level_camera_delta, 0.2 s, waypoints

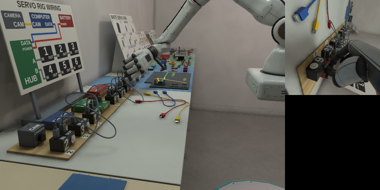R -101 268 1231, -85 52 3, -2 2 -100, 0, tips 34 59 174, 31 89 178, 8 53 98, -14 52 85, -30 52 79. Base. Camera 344, 0 28 96, 100 -1 0

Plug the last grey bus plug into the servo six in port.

R500502500500500499501t500515494i500484495m500499501r500499501l502499501 B500500500
